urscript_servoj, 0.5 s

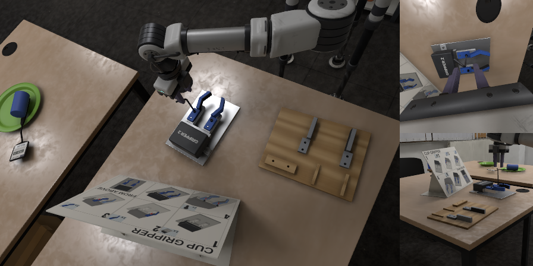R joints 5 105 91 74 75 95 23, 681 -405 172, -1 4 -100, -98 21 2, 32. Torso joints 527. Camera 1023 -122 821, -32 -28 -90, -25 94 -21
servoj([0.0901, 1.8263, 1.5912, 1.2923, 1.3139, 1.6601, 0.4009])
rq_move(180)
set_torso([0.527])

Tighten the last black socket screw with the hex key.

servoj([0.0928, 1.8851, 1.6705, 1.2926, 1.2370, 1.6049, -0.7189])
